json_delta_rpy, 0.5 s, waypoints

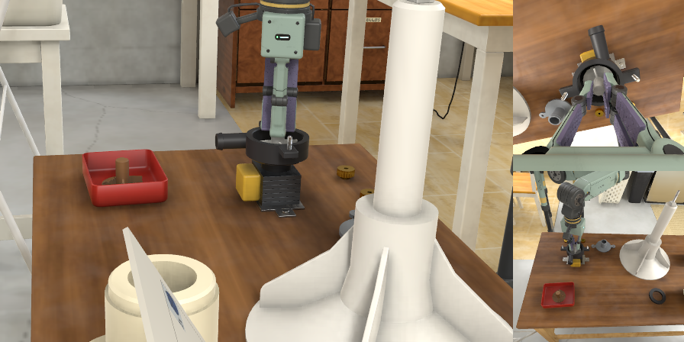R 700 0 770, 0 0 -100, -48 -88 0, 15. Camera 1211 951 1106, -42 -83 -35, -90 44 4

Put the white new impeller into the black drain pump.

{"arm": {"position": {"x": 0.0, "y": 0.1, "z": -1.5}, "grip": 0.28}}
